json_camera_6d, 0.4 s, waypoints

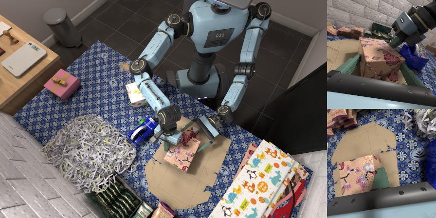R 16 186 764, -4 77 63, -86 -34 37, 0. L 132 148 780, -81 59 -6, -58 -77 27, 110. Camera 838, -3 -38 -93
{"right": {"position": [0.016, 0.186, 0.764], "rotation": [-0.502, 0.535, -0.679, -0.864, -0.343, 0.369], "gripper": 0.000}, "left": {"position": [0.132, 0.148, 0.780], "rotation": [-0.111, -0.254, -0.961, -0.578, -0.770, 0.270], "gripper": 0.110}}

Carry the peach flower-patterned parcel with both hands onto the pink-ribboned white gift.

{"right": {"position": [0.021, 0.179, 0.748], "rotation": [-0.499, 0.538, -0.679, -0.866, -0.328, 0.377], "gripper": 0.000}, "left": {"position": [0.125, 0.137, 0.766], "rotation": [-0.115, -0.258, -0.959, -0.556, -0.783, 0.278], "gripper": 0.110}}
